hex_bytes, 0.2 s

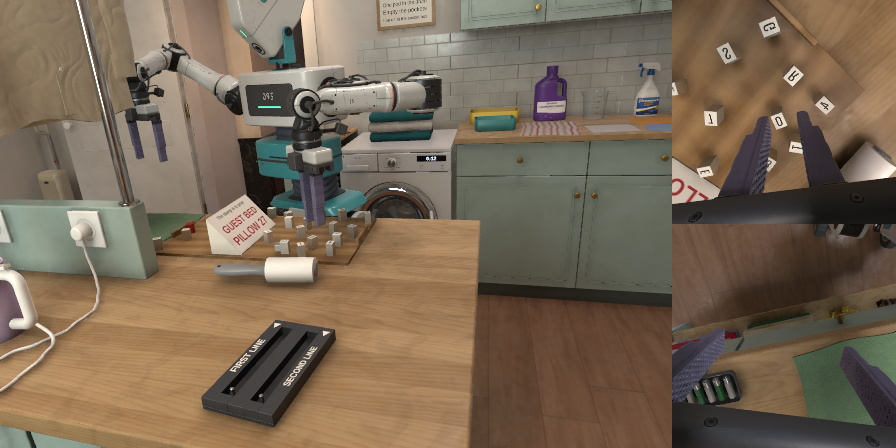R -626 259 1512, 0 100 0, 79 0 -62, 128. L -77 348 1023, 0 100 0, 55 0 -83, 30. Base. Camera 433, -3 34 94, 100 8 0

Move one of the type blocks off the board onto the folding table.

8008008008008008000006F16E983D7FE80244DADC800800800
